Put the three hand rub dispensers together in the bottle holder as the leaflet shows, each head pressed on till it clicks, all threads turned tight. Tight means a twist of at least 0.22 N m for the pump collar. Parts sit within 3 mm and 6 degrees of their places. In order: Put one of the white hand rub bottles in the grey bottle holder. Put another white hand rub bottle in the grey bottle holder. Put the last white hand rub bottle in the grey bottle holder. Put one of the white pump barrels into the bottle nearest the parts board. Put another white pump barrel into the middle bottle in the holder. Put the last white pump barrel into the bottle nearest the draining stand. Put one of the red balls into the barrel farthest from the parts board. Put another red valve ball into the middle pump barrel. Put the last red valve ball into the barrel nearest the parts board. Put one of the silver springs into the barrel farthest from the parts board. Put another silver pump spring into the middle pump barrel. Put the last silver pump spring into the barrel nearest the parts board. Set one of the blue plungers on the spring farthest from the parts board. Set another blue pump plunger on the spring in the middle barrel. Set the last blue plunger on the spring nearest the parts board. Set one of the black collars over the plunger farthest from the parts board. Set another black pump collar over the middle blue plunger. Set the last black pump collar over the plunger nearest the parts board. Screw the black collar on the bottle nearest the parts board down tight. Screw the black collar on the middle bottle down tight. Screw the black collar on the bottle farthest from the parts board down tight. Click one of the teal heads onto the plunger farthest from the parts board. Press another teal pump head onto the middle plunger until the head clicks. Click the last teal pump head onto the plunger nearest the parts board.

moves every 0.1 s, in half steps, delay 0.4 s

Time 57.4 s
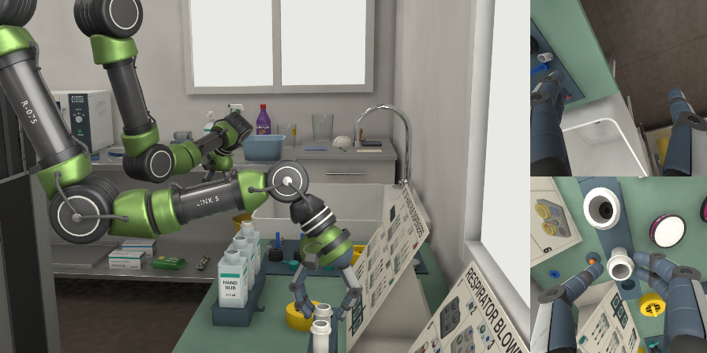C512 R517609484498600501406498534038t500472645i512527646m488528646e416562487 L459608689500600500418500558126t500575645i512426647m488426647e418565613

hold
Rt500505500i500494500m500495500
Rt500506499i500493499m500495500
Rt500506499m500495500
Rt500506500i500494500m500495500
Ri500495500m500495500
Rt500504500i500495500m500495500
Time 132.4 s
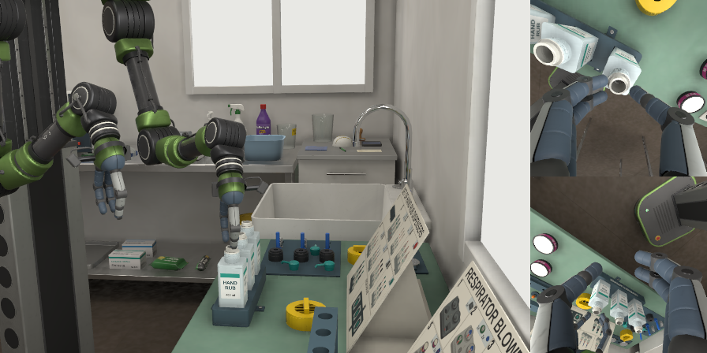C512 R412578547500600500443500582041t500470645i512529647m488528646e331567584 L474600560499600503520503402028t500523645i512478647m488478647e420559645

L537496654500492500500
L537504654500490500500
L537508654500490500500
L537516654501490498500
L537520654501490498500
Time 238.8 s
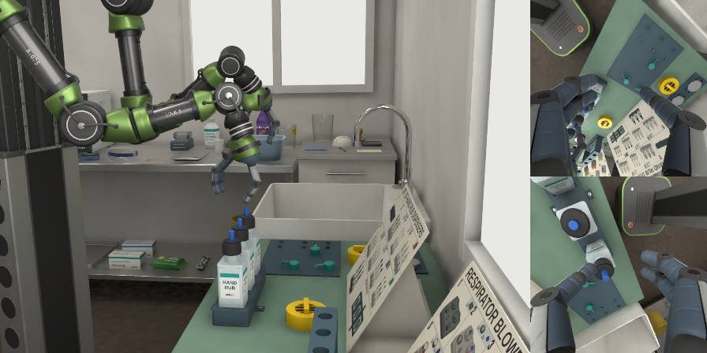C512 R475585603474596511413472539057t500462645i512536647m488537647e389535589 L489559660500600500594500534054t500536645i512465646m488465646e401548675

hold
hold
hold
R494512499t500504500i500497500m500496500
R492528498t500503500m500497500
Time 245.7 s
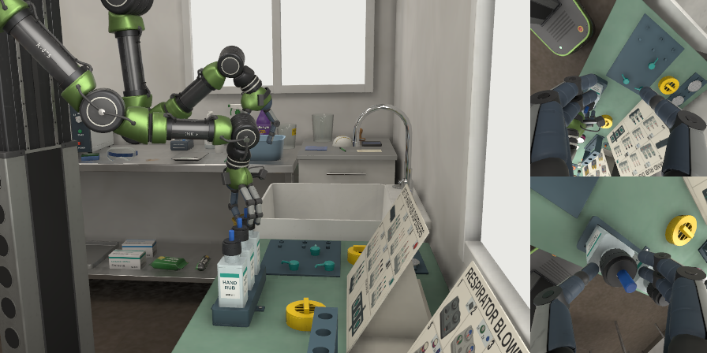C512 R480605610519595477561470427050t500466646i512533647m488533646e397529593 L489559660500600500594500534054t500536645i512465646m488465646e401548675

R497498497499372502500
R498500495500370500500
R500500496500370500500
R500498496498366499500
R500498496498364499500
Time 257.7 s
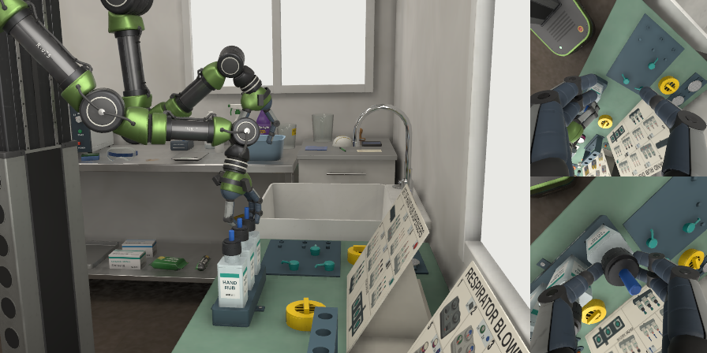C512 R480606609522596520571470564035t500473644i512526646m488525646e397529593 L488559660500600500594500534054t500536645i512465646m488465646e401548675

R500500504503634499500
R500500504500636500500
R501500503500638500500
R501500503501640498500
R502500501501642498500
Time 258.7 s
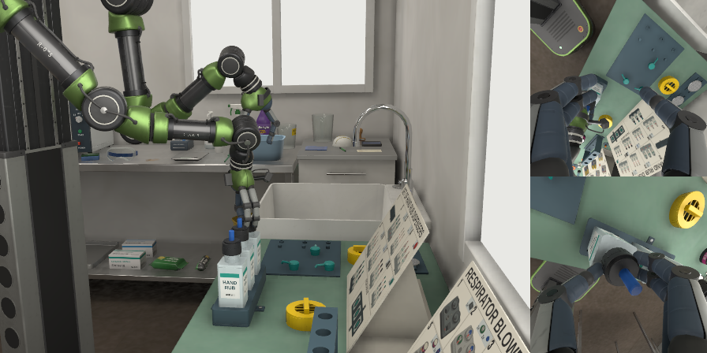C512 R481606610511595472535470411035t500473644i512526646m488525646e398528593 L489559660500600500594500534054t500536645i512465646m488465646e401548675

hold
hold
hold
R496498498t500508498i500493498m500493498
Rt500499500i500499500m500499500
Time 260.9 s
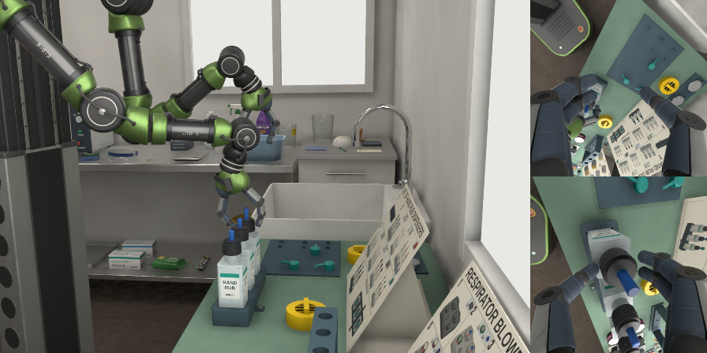C512 R480606609530595498595470494050t500466646i512532646m488533646e397529593 L489559660500600500594500534054t500536645i512465646m488465646e401548675

R500498496498364499500
R502498496498362499500
R501498498498360499500
R503498499498360499500
R502498501498360499500
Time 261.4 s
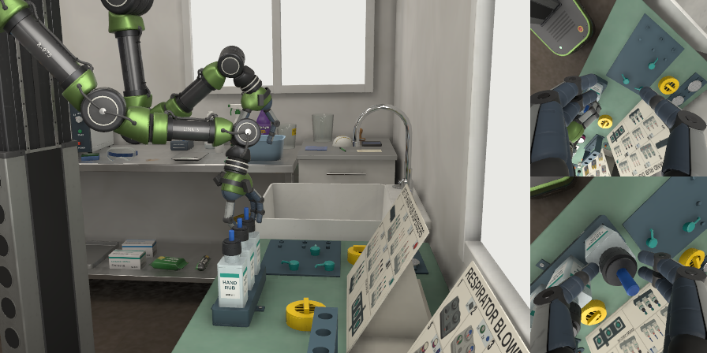C512 R481606609518595524557470576050t500466646i512532646m488533646e398529593 L489559660500600500594500534054t500536645i512465646m488465646e401548675

R502498501498362499500
R501500503498364499500
R499500502498378499500
R500498500498398499500
R498498499499436497500
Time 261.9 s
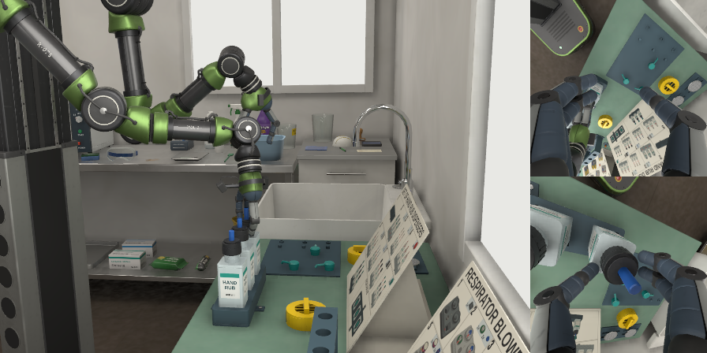C512 R481606609488595527462470588050t500466646i512532646m488533646e398529593 L489559660500600500594500534054t500536645i512465646m488465646e401548675

R498498499501468498500
hold
hold
hold
Rt500504500i500496500m500496500
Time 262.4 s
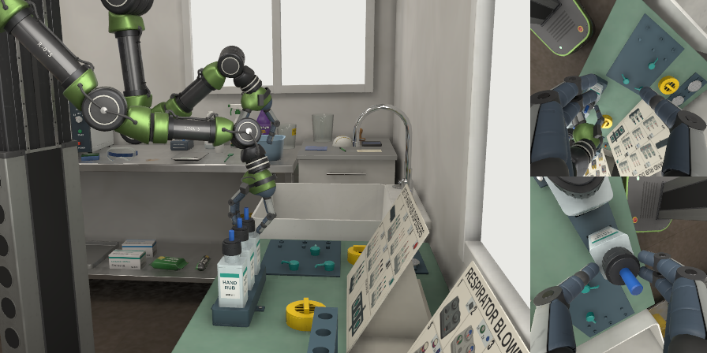C512 R482606609473596511412471537050t500466646i512532646m488533646e398528593 L489559660500600500594500534054t500536645i512465646m488465646e401548675

Rt500505500i500495500m500495500
Rt500505500
Rt500505500i500495500m500495500
Rt500505500i500495500m500495500
Rt500505500i500500501
Rt500507498i500495499m500496499
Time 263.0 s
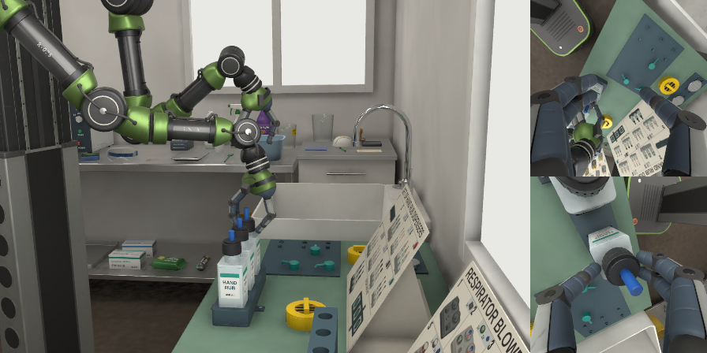C512 R482606609473596511411471535043t500469646i512529646m488530646e398529593 L489559660500600500594500534054t500536645i512465646m488465646e401548675

Rt500520492i500484495m500485495
Rt500531485i500474490m500475491
Rt500533484i500471489m500472490
R496498498500504500500i500470489m500472490
R496498498500524500500m500472489
R495498496500552500500
R495500496500586500500
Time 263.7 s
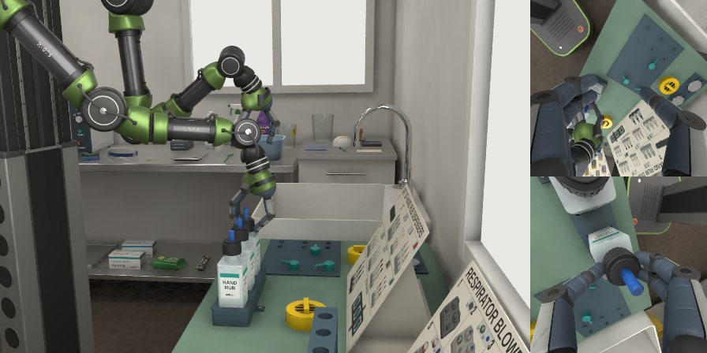C512 R482606609473596511411471535034t500475644i512527646m488526646e398529593 L489559660500600500594500534054t500536645i512465646m488465646e401548675

R494500495500610500500
R493500497500626500500
R490500498500632500500
R490500498500634500500
R492500498500634500500
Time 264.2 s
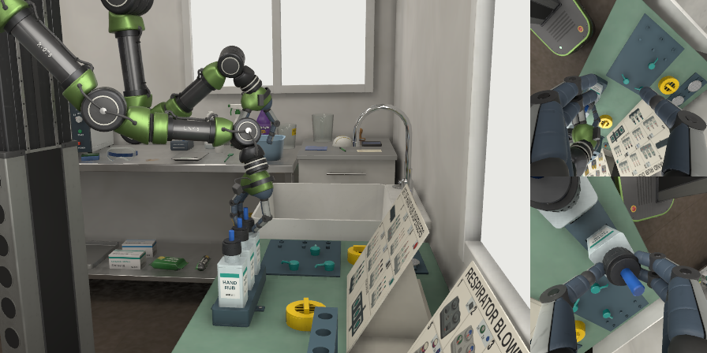C512 R481606609478596520428470563034t500476644i512527646m488526646e398529593 L489559660500600500594500534054t500536645i512465646m488465646e401548675

R493500501500636500500
R492500503499634502500
R494500504499632502500
R494500504502630501500
R494500504502628501500
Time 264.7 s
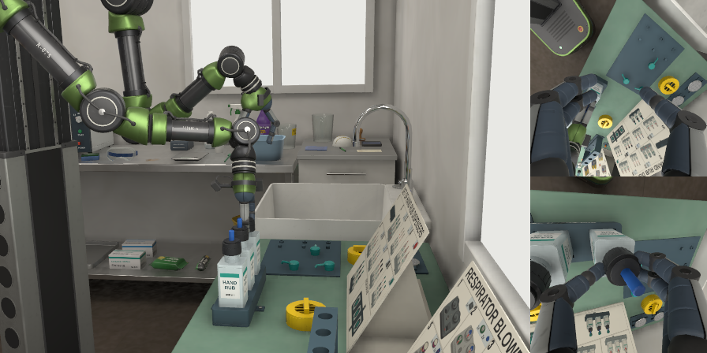C512 R481607609505595529514470595034t500476644i512527646m488526646e397529593 L488559660500600500594500534054t500536645i512465646m488465646e401548675

R497500503502626501500
R498502504500626500500
R498502504501626498500
R497502505501628498500
R500502504503630499500
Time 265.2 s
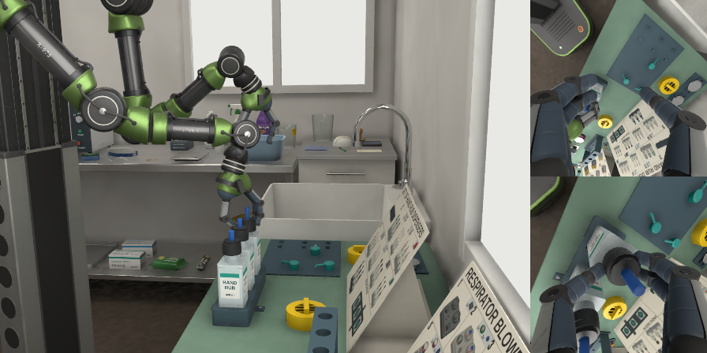C512 R480607610527596512586471541033t500476644i512527646m488526646e398529593 L488559660500600500594500534054t500536645i512465646m488465646e401548675

R503502503503632499500
R503502503501634498500
R504502502501634498500
R504502502501632498500
R504502500502622496500
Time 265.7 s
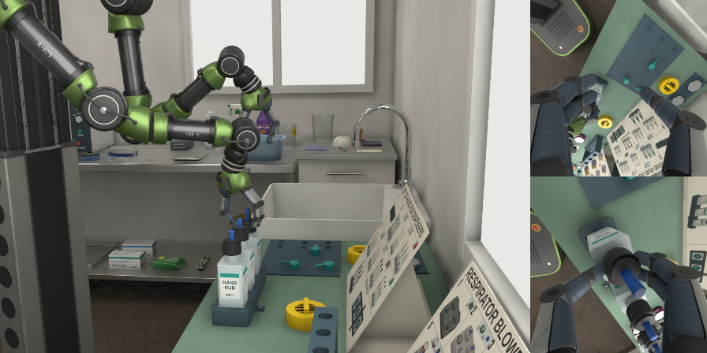C512 R480607610527596487587470461033t500476644i512527646m488526646e398528593 L488559660500600500594500534054t500536645i512465646m488465646e401548675

R503500497502604496500
R502500496501568498500
R502500496501536498500
hold
hold
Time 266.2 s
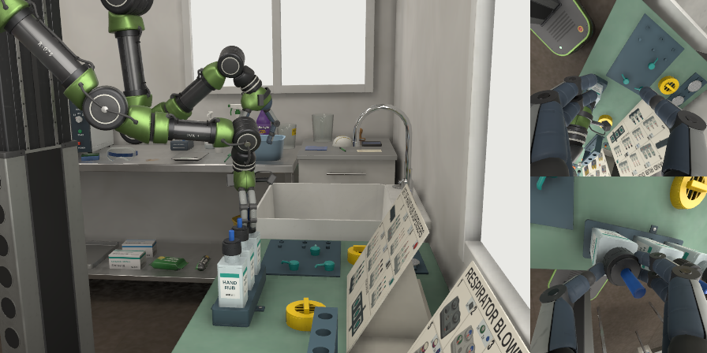C512 R481607611504595471516470406033t500476644i512527646m488526646e399528593 L489559660500600500594500534054t500536645i512465646m488465646e401548675

hold
R497500497499520497500
R499500497498536499500
R499502497498536499500t500531487m500471489
R497502497
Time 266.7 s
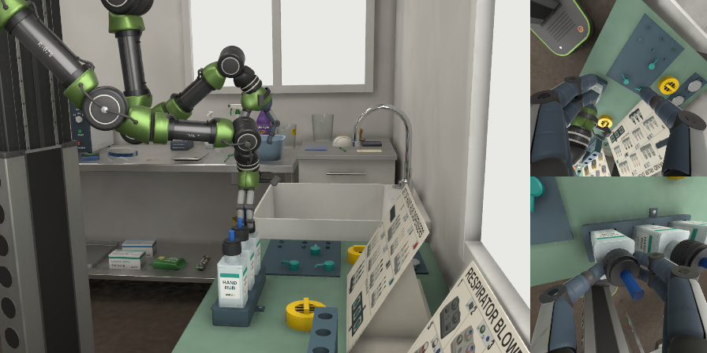C512 R481607611496596471488471405033t500475644i512525646m488526646e399528593 L489559660500600500594500534054t500536645i512465646m488465646e401548675

Rt500530487i500474489m500469487
hold
hold
R495502497498524499500
R495502496498540499500
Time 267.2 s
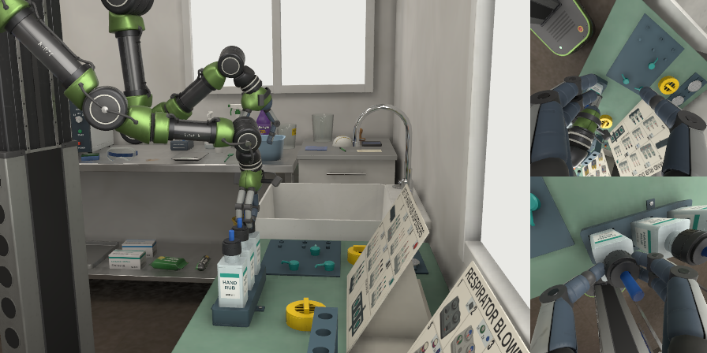C512 R482607611492596472473471408033t500476644i512524646m488527647e399528593 L489559660500600500594500534054t500536645i512465646m488465646e401548675

R495502497500538500500
Ri500477490m500468486
hold
Ri500479492m500467486
R491504500497504501500
hold
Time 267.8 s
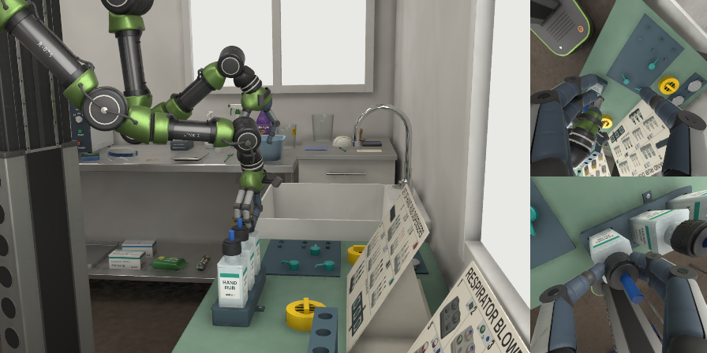C512 R482607610488596474459472413031t500476644i512521645m488528647e398528593 L489559660500600500594500534054t500536645i512465646m488465646e401548675

hold
R492502498t500523492i500485495m500474491
R492500498t500508498i500495499m500491498
Rt500499500i500501500m500501500
R493498501t500498500i500502500m500502500
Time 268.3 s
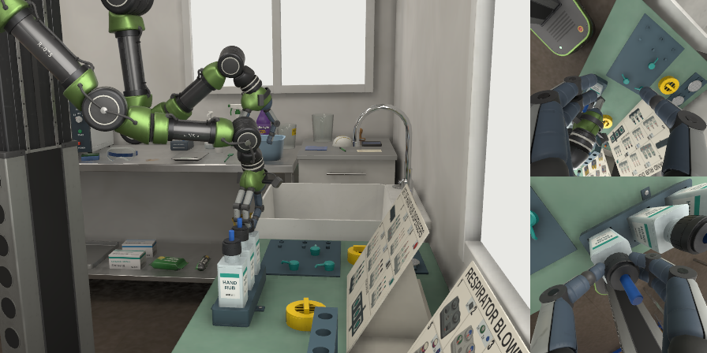C512 R482607610487596475456472415031t500476644i512520644m488528647e398528593 L489559660500600500594500534054t500536645i512465646m488465646e401548675

R494484499t500497500i500503500m500503500
R496466500t500496500i500504500m500503500
R496442498t500489501i500513501m500508499
R498426499500496500500m500506499
R496428498500478500500i500510501
R497438497500454500500i500505501m500501500
R494450493498430499500
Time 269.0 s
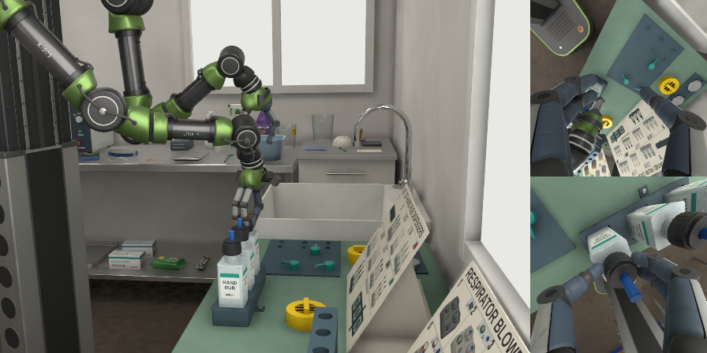C512 R481605610486596474456471415038t500472644i512524645m488531647e397529593 L488559660500600500594500534054t500536645i512465646m488465646e401548675

R493456490499414497500
R492462490498404495500
R491466487498400490500
R490470482497400483500
R489474480496400476500
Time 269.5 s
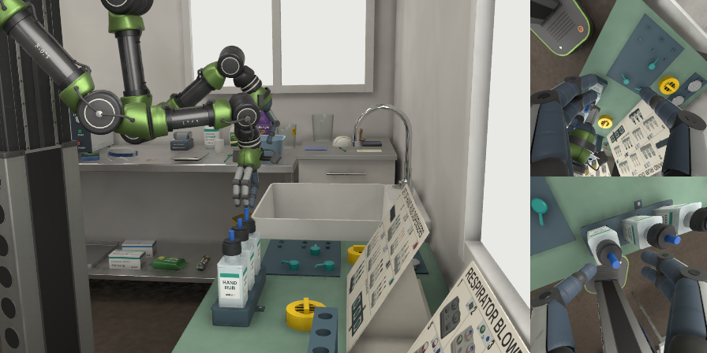C512 R481592610491596472470471409057t500463645i512536646m488537647e396530592 L489559660500600500594500534054t500536645i512465646m488465646e401548675

R489478480492402470500
R488482477487404466500
R490486478483404466500
R491488476479404468500
R493490477474404475500
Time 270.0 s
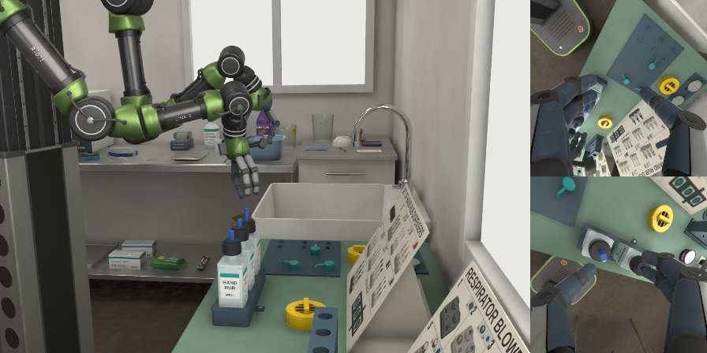C512 R481584607523594475541467415057t500462645i512537646m488537647e390534590 L489559660500600500594500534054t500536645i512465646m488465646e401548675

R493492477470404480500
R493494477465404486500
R493496477463404490500
R495496478462404496500
R495498478462404500500
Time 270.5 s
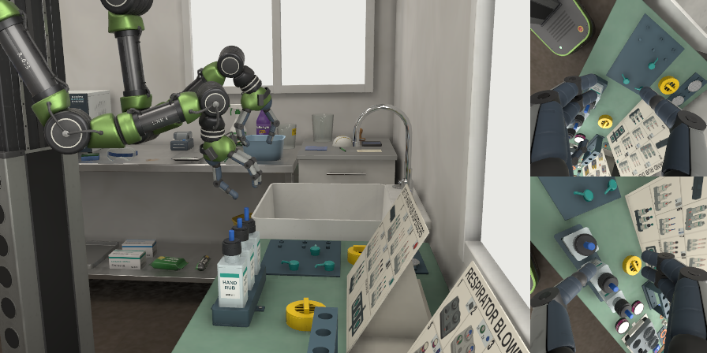C512 R480580602557582495576445466057t500462645i512537646m488537647e378541587 L488559660500600500594500534054t500536645i512465646m488465646e401548675

R497498479464404507500
R497500477464404512500
R498502475467404518500
R498506475469404523500
R498508475474404528500
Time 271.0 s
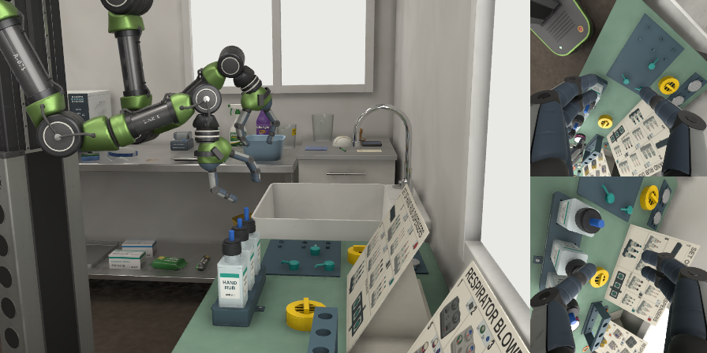C512 R479580598558579517571440538057t500462645i512537646m488537647e375542585 L489559660500600500594500534054t500536645i512465646m488465646e401548675

R499510478478404529500
R497514477483402527500
R497518477489400524500
R497522477492398518500
R497524477495398511500
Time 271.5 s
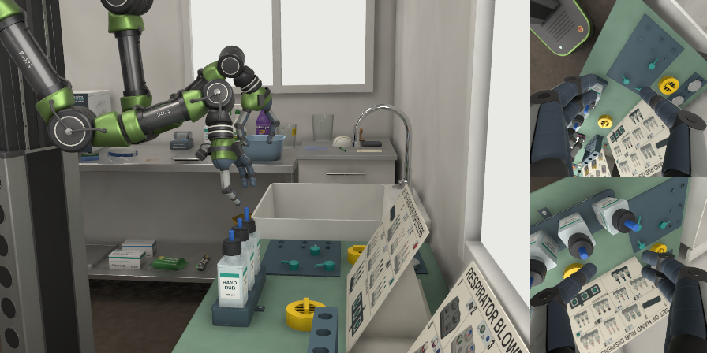C512 R479581593533590529535460585057t500462645i512537646m488537647e383539585 L489559660500600500594500534054t500536645i512465646m488465646e401548675

R496528480496400505500
R495530482499406502500
R496530485498420499500
R497530488500436500500
R498526490501460498500
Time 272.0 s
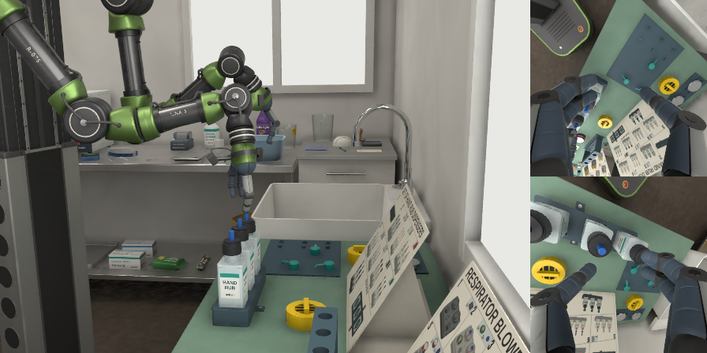C512 R479585588490596527464471589057t500462645i512537646m488537647e391534584 L489559660500600500594500534054t500536645i512465646m488465646e401548675

R497522492501480498500
R495514496
hold
hold
hold
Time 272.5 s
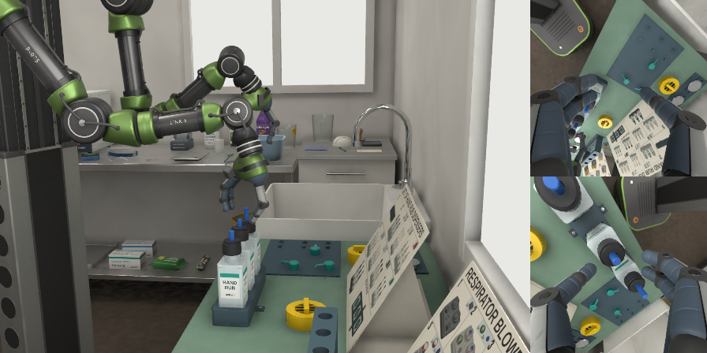C512 R478592585476596517424470558057t500462645i512537646m488537647e391534583 L488559660500600500594500534054t500536645i512465646m488465646e401548675

R497514501t500503501i500496500m500496500
R497528501t500508499i500494499m500493499
R497542501499502502500t500503500i500497500m500497500
R497546501t500511498i500492499m500492499
R496538500t500498501i500500501m500501501
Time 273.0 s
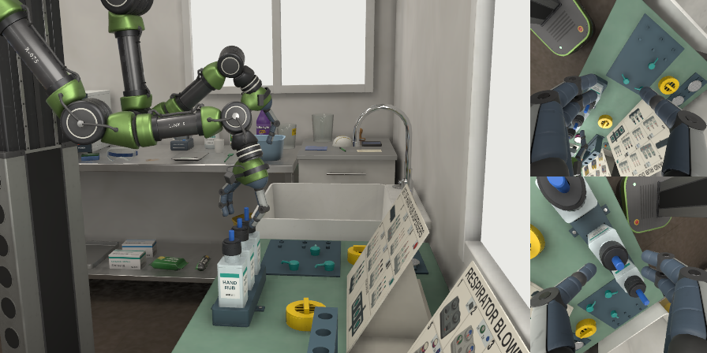C512 R478594584476596517421471554057t500462645i512537646m488537647e391535582 L489559660500600500594500534054t500536645i512465646m488465646e401548675

R496526500t500498501m500501500
hold
R497504501i500502500
hold
hold
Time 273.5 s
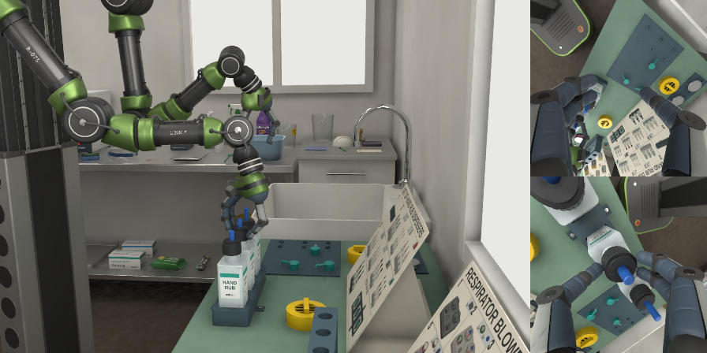C512 R478603584475595516422470554044t500470645i512530646m488531647e392534583 L489559660500600500594500534054t500536645i512465646m488465646e401548675

R496500498
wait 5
Rt500505500i500495500m500495500
hold
Rt500505500i500495500
Rt500505500i500495500m500495500
Rt500505500i500495500m500495500
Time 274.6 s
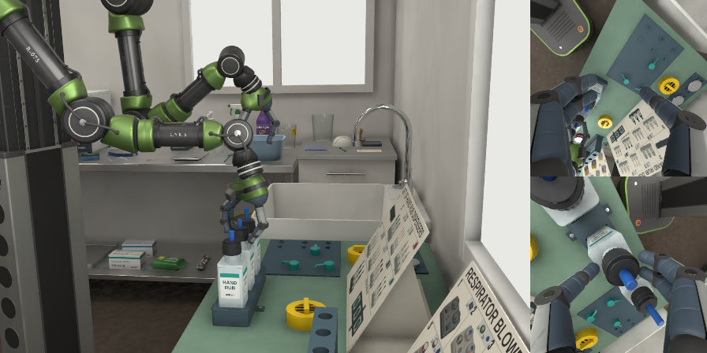C512 R478604584475596516422470555049t500466646i512533647m488533646e392534583 L489559660500600500594500534054t500536645i512465646m488465646e401548675

Rt500501500i500495500m500495500
Rt500506498i500495499m500496499
Rt500513495i500491497m500491497
R496500498t500519493i500487496m500488496
Rt500518494
R496498498501514498500i500486496m500486496
R495500497501540498500
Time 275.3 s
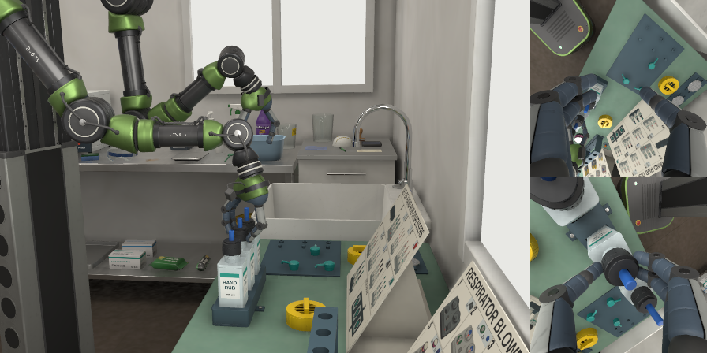C512 R478604584475596516422470555037t500472646i512526647m488527647e392534583 L488559660500600500594500534054t500536645i512465646m488465646e401548675

R495500497500572500500
R493500497500604500500
R493500497500626500500
R490500498498636499500
R492500498498640499500
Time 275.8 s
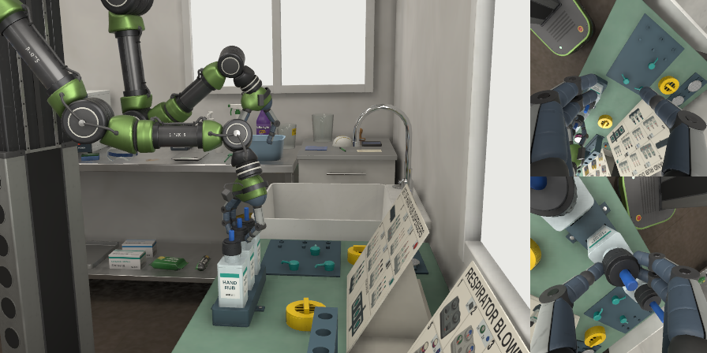C512 R478604584477596519426471561035t500474645i512526646m488527646e391534582 L489559660500600500594500534054t500536645i512465646m488465646e401548675

R491500500500640500500
R493500501500640500500
R493500501500638500500
R495500502499634502500
R497500503500630500500
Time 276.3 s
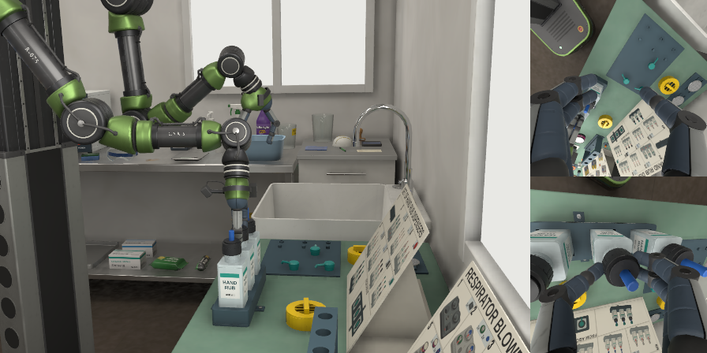C512 R477604584504596529511471595035t500474645i512526646m488527646e391534583 L489559660500600500594500534054t500536645i512465646m488465646e401548675

R497500503500628500500
R498500504500626500500
R498500504500626500500
R498500504500626500500
R498500504500628500500
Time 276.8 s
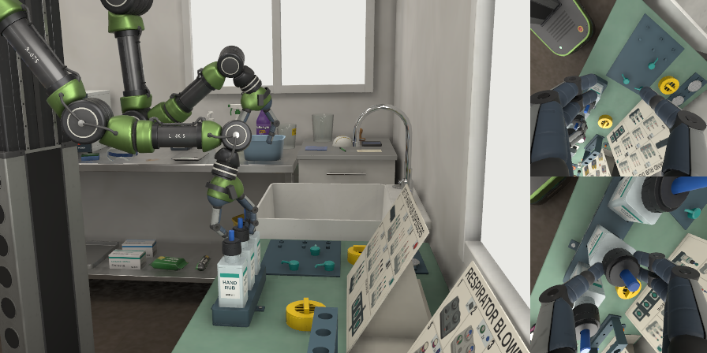C512 R476605585525596514582471548035t500474645i512526646m488527646e391534583 L488559660500600500594500534054t500536645i512465646m488465646e401548675

R498500504501630498500
R501500503501634498500
R502500501501638498500
R502500501501640498500
R503500499501640498500
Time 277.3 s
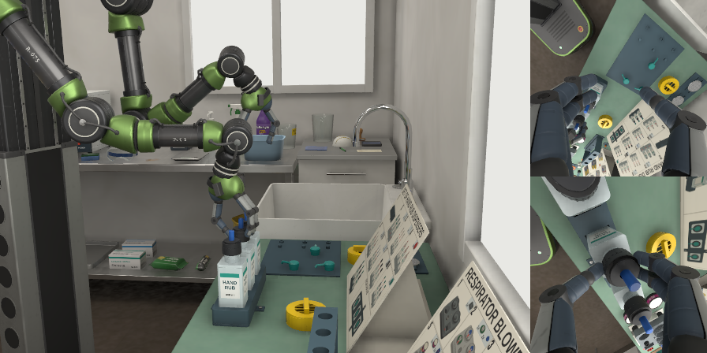C512 R477605585526596487587471461035t500474645i512526646m488527646e392534583 L488559660500600500594500534054t500536645i512465646m488465646e401548675

R501502498501632498500
R501500498501620498500
R499500497501590498500
R498500499500552500500
hold
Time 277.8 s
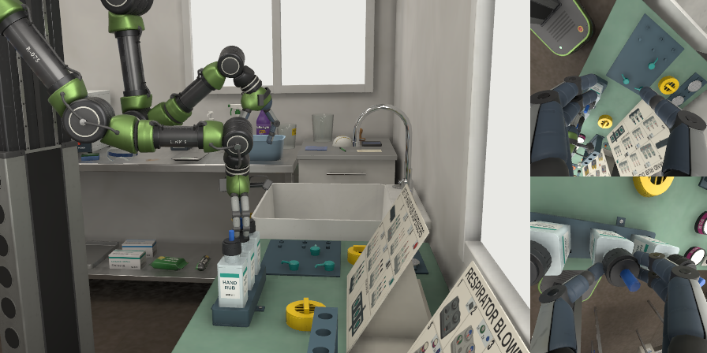C512 R477605586503595470512470405035t500474645i512526646m488527646e392534583 L489559660500600500594500534054t500536645i512465646m488465646e401548675

hold
hold
hold
Rt500508498i500493498m500493498
R496498498t500499500i500499500m500499500
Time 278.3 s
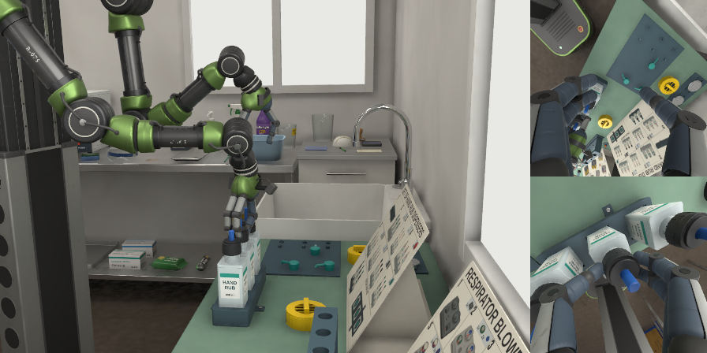C512 R477605585486596474456471415035t500474645i512526646m488527646e392534583 L489559660500600500594500534054t500536645i512465646m488465646e401548675

R496498498500496500500t500498500i500501500m500502500
R496498498500488500500t500498500i500503500m500503500
R496498500500464500500t500497500i500504500m500504500
R496498500500438500500t500496500i500506500m500505500
R493498501500406500500t500495500i500504500
R491500500500382500500t500495501m500502500
R490500498500368500500t500498501m500501500
R492498498500364500500
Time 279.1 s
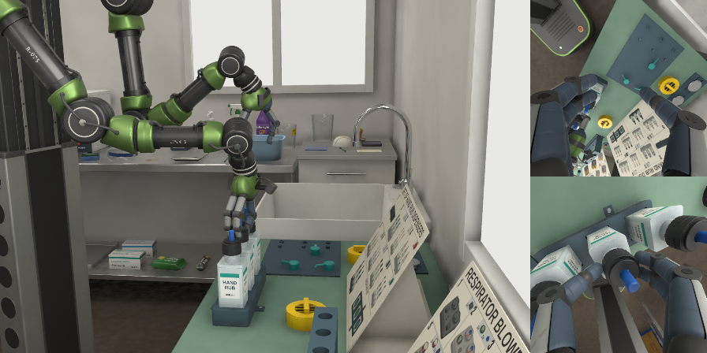C512 R477605585488596473463470412041t500471645i512529647m488529646e392534583 L489559660500600500594500534054t500536645i512465646m488465646e401548675

R493498497502364501500
R493498497501366503500
R494498495501368503500
R495498496500372500500
R495498496500374500500
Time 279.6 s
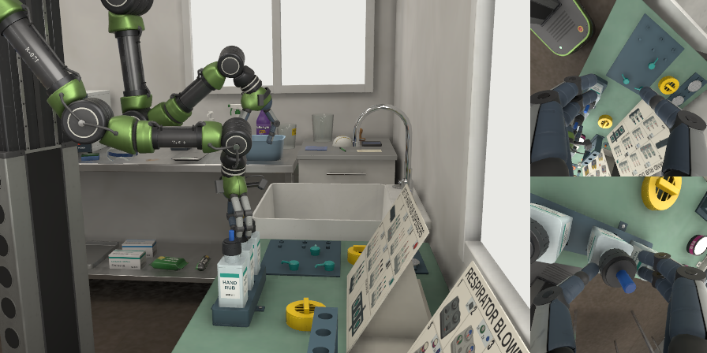C512 R477605585510595471532470410050t500465646i512532647m488533646e391534583 L489559660500600500594500534054t500536645i512465646m488465646e401548675

R495500496499376502500
R497498497499374502500
R499498497499374502500
R500498496500372500500
R500498496500368500500
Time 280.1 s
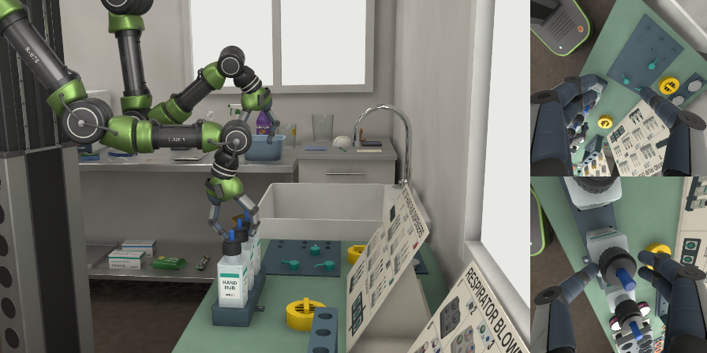C512 R477605585529595493593470478050t500466646i512533647m488533646e391534582 L489559660500600500594500534054t500536645i512465646m488465646e401548675

R500498496500366500500
R501498498497362501500
R501498498498362499500
R503500499498362499500
R503500499500362500500
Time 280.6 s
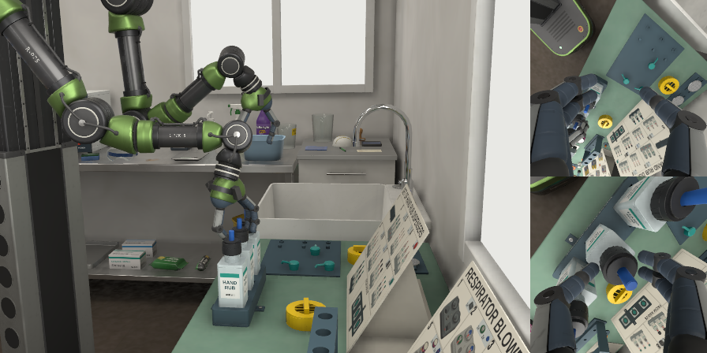C512 R477605584520596522565470570050t500466646i512533647m488533646e391534582 L489559660500600500594500534054t500536645i512465646m488465646e401548675

R502498501500364500500
R502498501498378499500
R500498500498398499500
R499498502498434499500
R497498501
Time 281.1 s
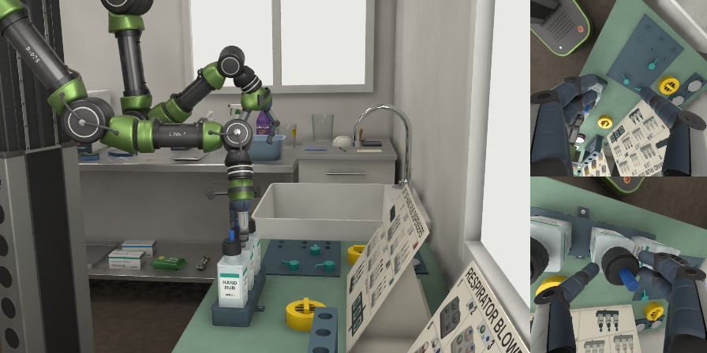C512 R477605584495596529483471594050t500466646i512533647m488533646e392534583 L489559660500600500594500534054t500536645i512465646m488465646e401548675

R497498501501490498500
R496500498
hold
Rt500505500i500496500m500496500
Ri500495500m500495500
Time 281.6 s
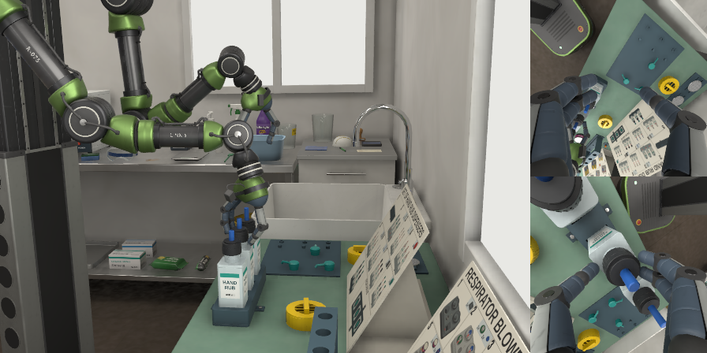C512 R478605584476596516422471555050t500466646i512533647m488533646e392534583 L489559660500600500594500534054t500536645i512465646m488465646e401548675

Rt500505500
Rt500506500i500495500m500495500
Rt500506500i500495500m500495500
Rt500501500i500499500m500501500
Rt500506498i500495499m500495499
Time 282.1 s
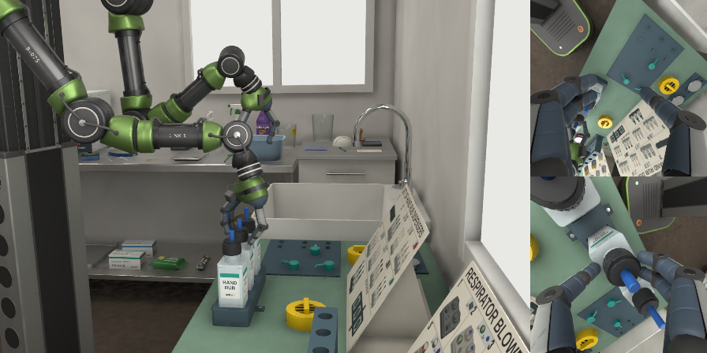C512 R478605584476596516421471554046t500468646i512531647m488531646e391534583 L489559660500600500594500534054t500536645i512465646m488465646e401548675

Rt500513495i500490497m500490497
R498498499500504500500t500518494i500486496m500485496
R496498498500526500500
R495498497500554500500i500486496m500485496
R493498497500590500500
R492500498500616500500
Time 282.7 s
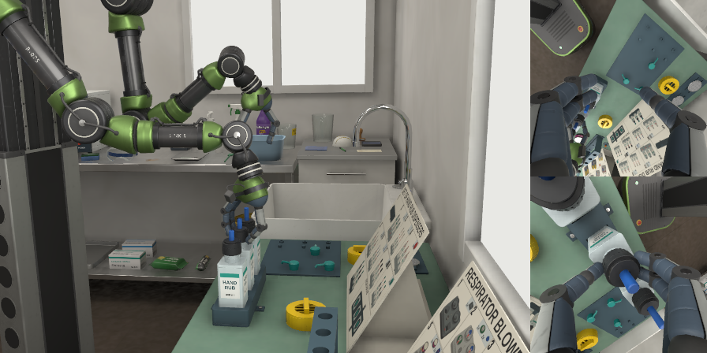C512 R478605584476596516421471555037t500474645i512527647m488528646e391534583 L489559660500600500594500534054t500536645i512465646m488465646e401548675

R492500498500632500500
R492500498500638500500
R492498498500640500500
R491498500500640500500
R493498501500638500500
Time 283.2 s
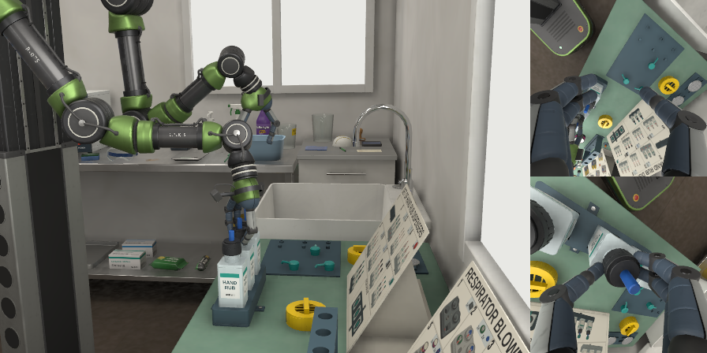C512 R477605584488596527462471588036t500474645i512526646m488528646e391534583 L489559660500600500594500534054t500536645i512465646m488465646e401548675

R495500502500636500500
R495500502500634500500
R496498505500630500500
R496498505501628498500
R498498504501626498500
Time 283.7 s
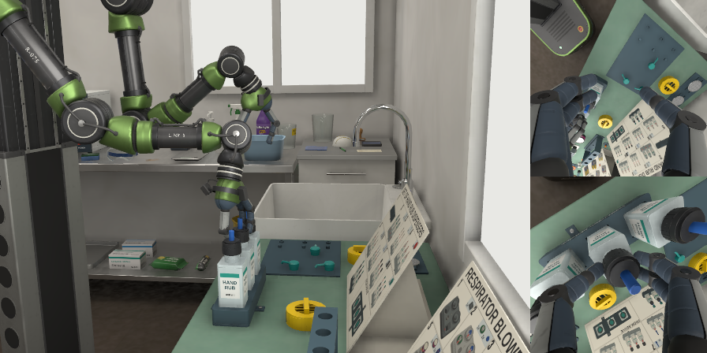C512 R476605584518596523557471577036t500474645i512526646m488528646e391534583 L489559660500600500594500534054t500536645i512465646m488465646e401548675

R498500504501626498500
R498500504501626498500
R501500503501630498500
R501500503501632498500
R502498501501636498500
